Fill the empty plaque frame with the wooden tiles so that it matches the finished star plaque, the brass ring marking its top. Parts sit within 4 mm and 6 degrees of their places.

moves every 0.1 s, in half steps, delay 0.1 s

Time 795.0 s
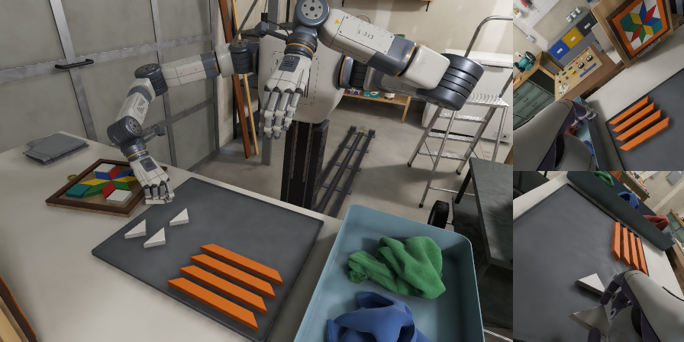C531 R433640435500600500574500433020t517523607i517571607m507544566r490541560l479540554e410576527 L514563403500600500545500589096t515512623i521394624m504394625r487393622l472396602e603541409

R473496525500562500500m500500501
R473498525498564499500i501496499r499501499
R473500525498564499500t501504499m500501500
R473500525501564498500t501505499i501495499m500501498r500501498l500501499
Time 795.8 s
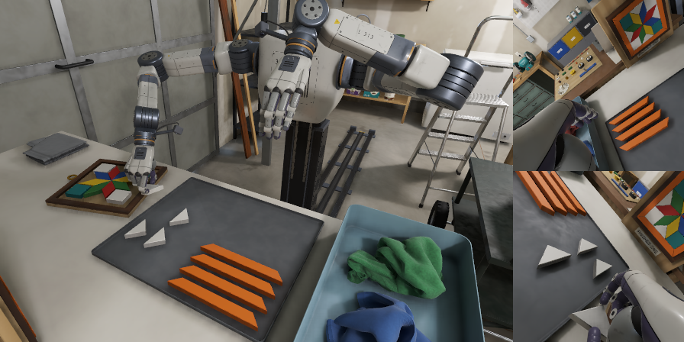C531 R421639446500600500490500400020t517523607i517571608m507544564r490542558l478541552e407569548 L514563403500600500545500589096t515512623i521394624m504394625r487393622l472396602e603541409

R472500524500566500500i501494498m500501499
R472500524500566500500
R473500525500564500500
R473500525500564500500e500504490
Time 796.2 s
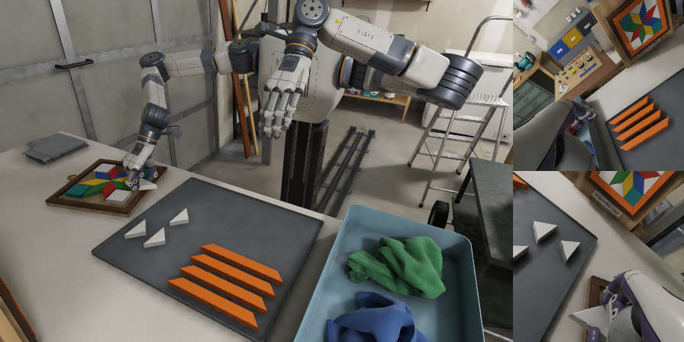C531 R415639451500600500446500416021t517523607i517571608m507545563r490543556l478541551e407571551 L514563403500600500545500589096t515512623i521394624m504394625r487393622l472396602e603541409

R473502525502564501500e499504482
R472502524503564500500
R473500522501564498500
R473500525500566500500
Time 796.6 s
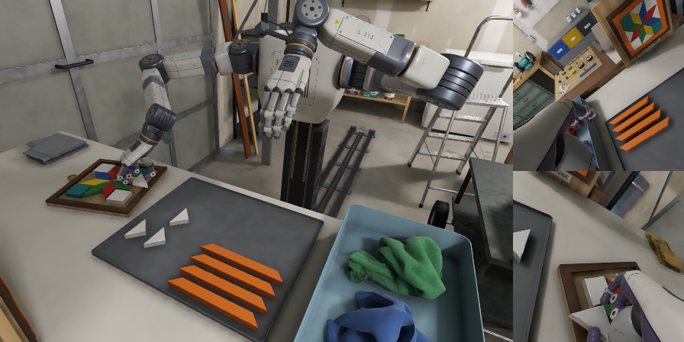C531 R409639456500600500413500450021t517523607i517571608m507545563r490543556l478541551e407572548 L514563403500600500545500589096t515512623i521394624m504394625r487393622l472396602e603541409

R473504525502564501500
R473506525503562500500
R476510522501558498500
R479512517500550500500e502508474
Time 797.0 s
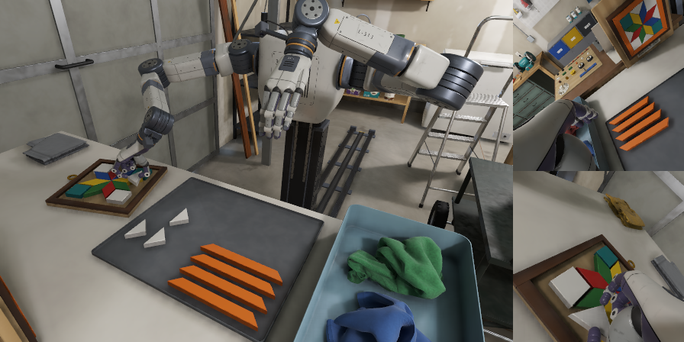C531 R404640462500600500400500494021t517523607i517571608m507545563r490543556l478541551e408575543 L514563403500600500545500589096t515512623i521394624m504394625r487393622l472396602e603541409

R487514513502536501500t500505499i501495498l500501500
R491512508503520500500t500504499i500496499m500499501l500500501
R496508505501510498500t500503499i500497499m500499502r500499502l501500502
R499504502m500499503r500499503l501499502
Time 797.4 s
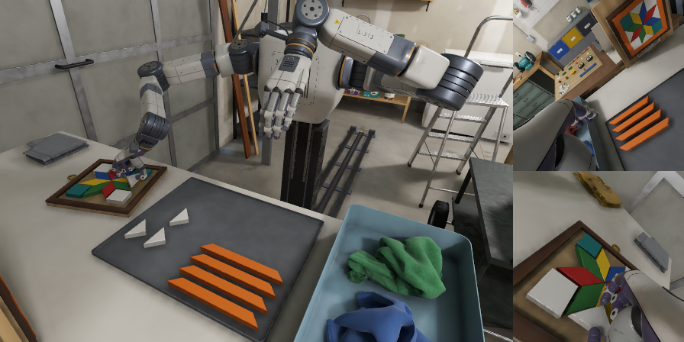C531 R401642464500600500402500517020t517523607i517571608m507545563r490543556l478542551e408577540 L514563403500600500545500589096t515512623i521394624m504394625r487393622l472396602e603541409

Rm500499503r500499503l501499502
hold
hold
R500502497499496502500
R500504497496492502500
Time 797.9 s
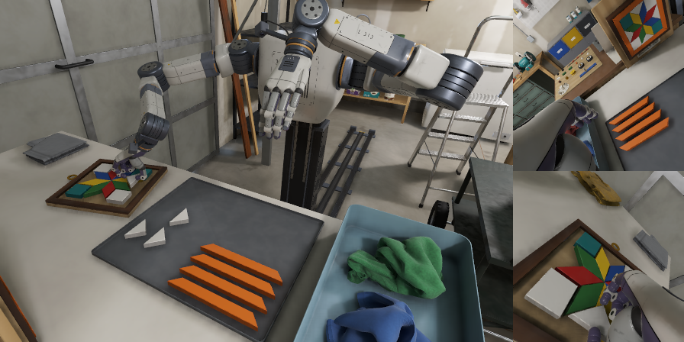C531 R401643464500600500402500518020t517523607i517571608m507544567r490542559l479540554e408577539 L514563403500600500545500589096t515512623i521394624m504394625r487393622l472396602e603541409

R500508500
R502510501
R500514500
R500518500
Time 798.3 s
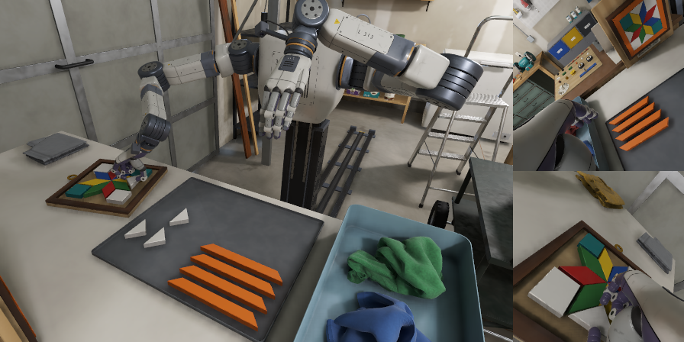C531 R401644464499600498401500515020t517523607i517571608m507544567r490542559l479540554e408577540 L514563403500600500545500589096t515512623i521394624m504394625r487393622l472396602e603541409

R497514500
R496506502
R496500502
R496500502
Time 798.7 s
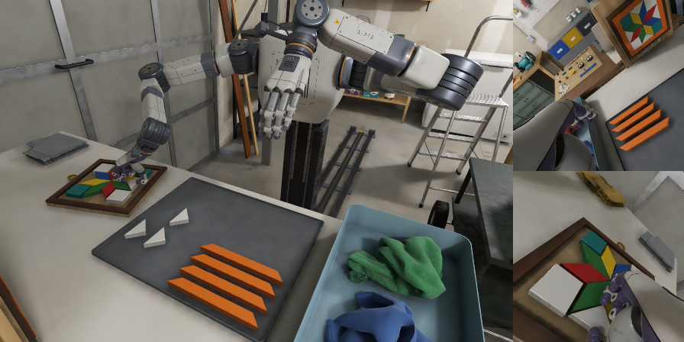C531 R401647464499600498401500515020t517523607i517571608m507544567r490542559l479540554e409578540 L514563403500600500545500589096t515512623i521394624m504394625r487393622l472396602e603541409

hold
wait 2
Rt500501500i500498500
Rt500501500i500499500
Rt500498500i500502500
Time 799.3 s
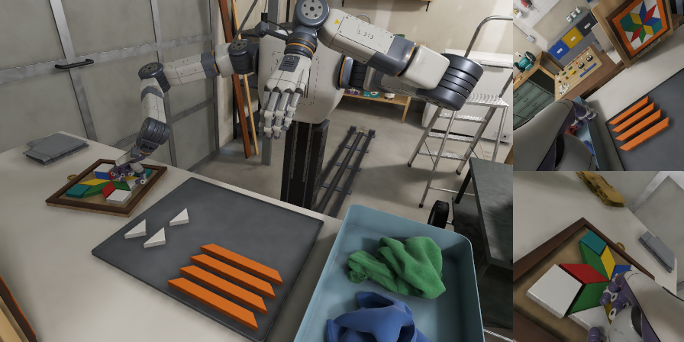C531 R400647464499600498401500515020t517522607i517571608m507544567r490542559l479540554e408578540 L514563403500600500545500589096t515512623i521394624m504394625r487393622l472396602e603541409

Rt499495500i500505500
Rt499493500i499507499m500500502r500499502l500500501
Rt499495500i499505500m500500505r500498503l500498503
Rm500500506r500498503
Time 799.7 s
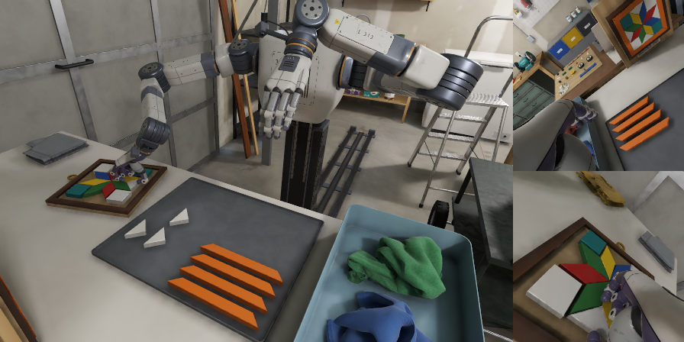C531 R400647464499600498401500515028t516517607i516576608m506543568r490541560l479540554e408578541 L514563403500600500545500589096t515512623i521394624m504394625r487393622l472396602e603541409

Ri500501500r500499503l501499503
R500496500m500500503
R500488500r500500502l501500502
R502480494r500500502l500500502
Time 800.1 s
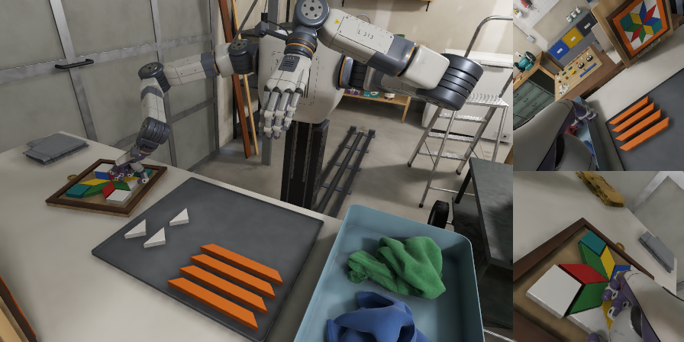C531 R400646464499600498401500515030t516516607i516578608m506543573r490540564l479539558e408578541 L514563403500600500545500589096t515512623i521394624m504394625r487393622l472396602e603541409

R508476483500502500500
R517478465500506500500
R527484442501510498500
R535492423503514500500
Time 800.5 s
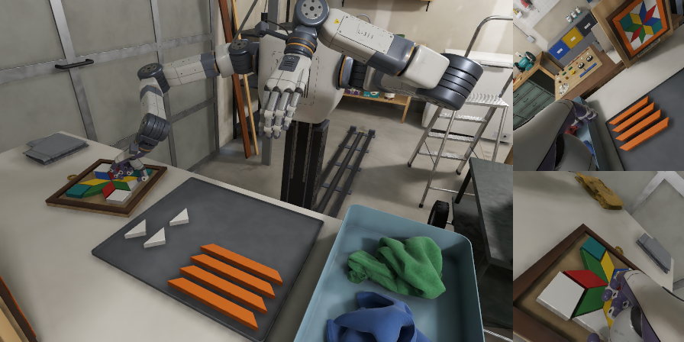C531 R403641459500600498402500518030t516516607i516578607m506543574r490540566l479539559e409578537 L514563403500600500545500589096t515512623i521394624m504394625r487393622l472396602e603541409

R541496408502518501500e529518391
R547498400500518500500e540514384
R549498398500518500500
R547500400500518500500
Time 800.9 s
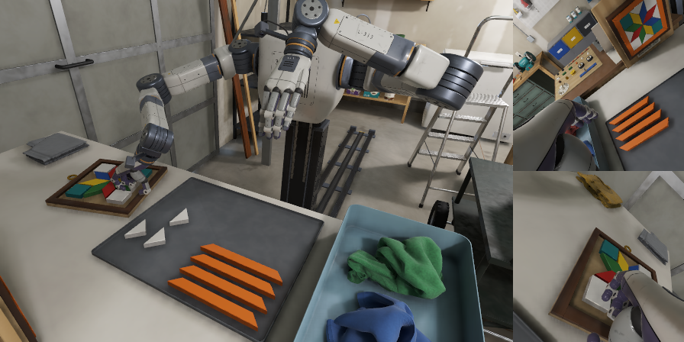C531 R411641440500600499405500530030t516516607i516578607m506543574r490540566l479539559e414582515 L514563403500600500545500589096t515512623i521394624m504394625r487393622l472396602e603541409

R545504400500518500500
R544508405500518500500
R540514412500516500500
R532518433500512500500
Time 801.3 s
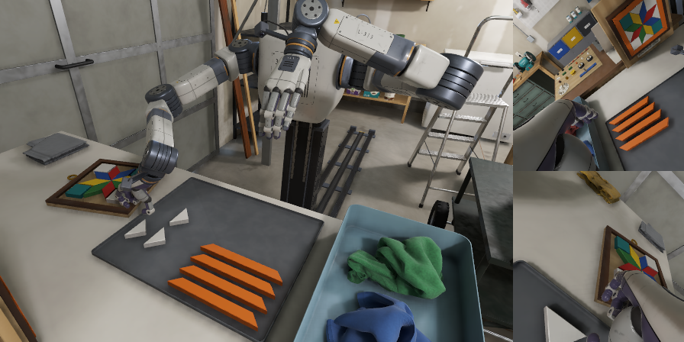C531 R421642419500600500409500542030t516516607i516578607m506543574r490540566l479539559e429584492 L514563403500600500545500589096t515512623i521394624m504394625r487393622l472396602e603541409

R520520458500508500500
R509516479499504502500
R502508491
hold
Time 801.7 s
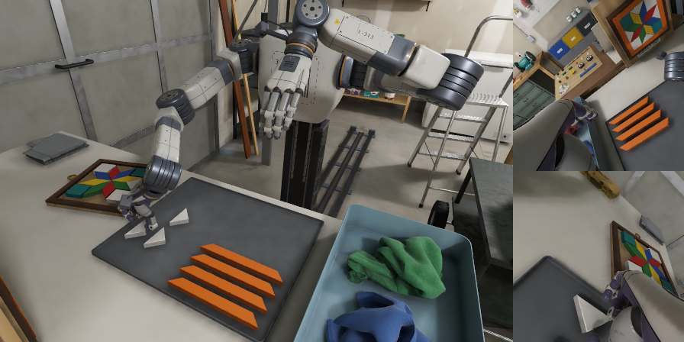C531 R425645411500600500412500547030t516516607i516578607m506543574r490540566l479539559e441585481 L514563403500600500545500589096t515512623i521394624m504394625r487393622l472396602e603541409

R500500500
hold
R500506500
R500516500
R500522500
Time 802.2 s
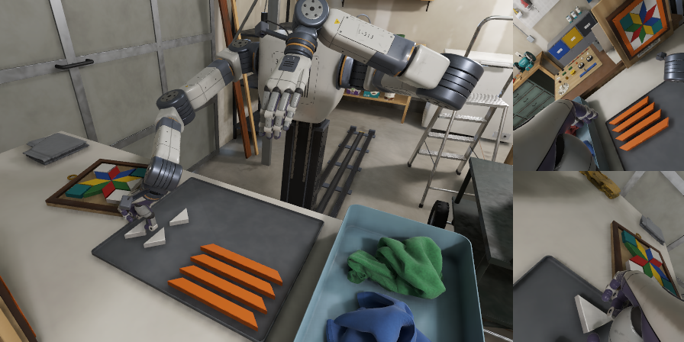C531 R424646410500600500412500547030t516516607i516578607m506543574r490540566l479539559e441585480 L514563403500600500545500589096t515512623i521394624m504394625r487393622l472396602e603541409

R500522500
R500514500
hold
R500500500
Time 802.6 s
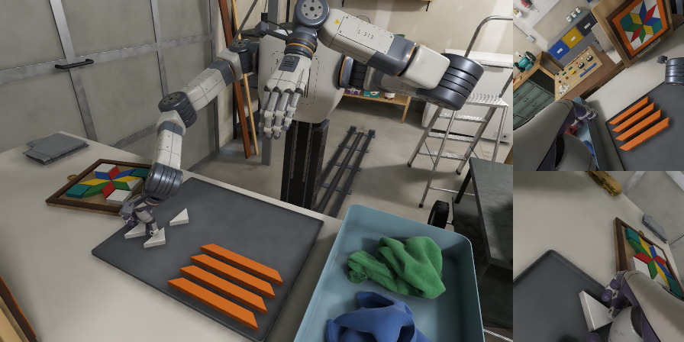C531 R425650410500600500412500547030t516516607i516578607m506543574r490540566l479539559e442587480 L514563403500600500545500589096t515512623i521394624m504394625r487393622l472396602e603541409

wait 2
Rt501512499i501488500
hold
Ri501489500
Rt501502500i500499499
